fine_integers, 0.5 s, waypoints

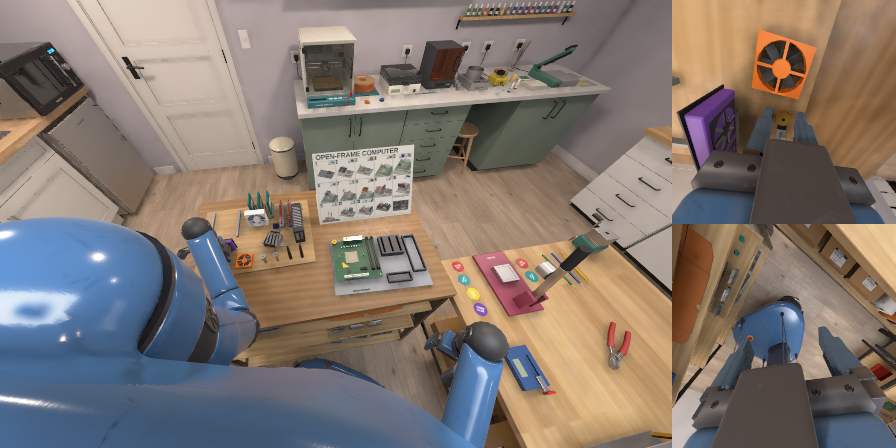R 300 -240 890, 0 0 -100, -26 -97 0, 94. L 330 549 881, 0 0 -100, -86 -50 0, 33. Base. Head 20 52. Camera 101 26 1639, 58 21 -79, 34 -94 0
29992,-23985,89043,31111,-4145,-1,9400,33039,54862,88129,27214,-15636,-42,3276,0,0,0,3488,9088

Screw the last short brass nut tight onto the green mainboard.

30028,-23945,89107,31110,-4145,-1,9400,33053,54866,87611,27226,-15642,-39,0,4,-40,-6,3466,9089
